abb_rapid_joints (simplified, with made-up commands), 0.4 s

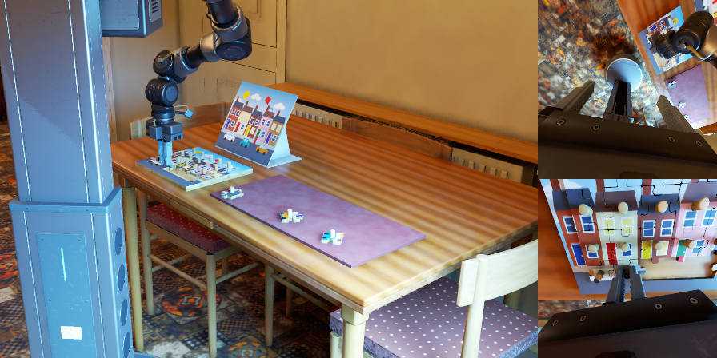R joints 52 13 -96 76 -65 -32 3, 420 -105 807, 0 0 -100, -59 -81 0, 10. L joints 122 2 -94 132 -66 22 -137, 316 28 1257, 0 0 -100, 0 -100 0, 110. Torso joints 930. Base. Camera -1392 -494 1420, 94 4 -34, 5 -100 1
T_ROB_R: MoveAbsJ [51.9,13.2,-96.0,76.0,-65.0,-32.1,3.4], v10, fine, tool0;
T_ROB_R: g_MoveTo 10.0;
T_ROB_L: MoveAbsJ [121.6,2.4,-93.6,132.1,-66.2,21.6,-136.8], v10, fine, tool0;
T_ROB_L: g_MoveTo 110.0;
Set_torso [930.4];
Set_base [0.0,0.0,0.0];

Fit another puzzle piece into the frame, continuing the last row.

T_ROB_R: MoveAbsJ [51.8,13.2,-96.0,75.7,-64.7,-32.1,3.1], v10, fine, tool0;
T_ROB_R: g_MoveTo 22.0;
Set_base [0.0,-0.2,0.0];
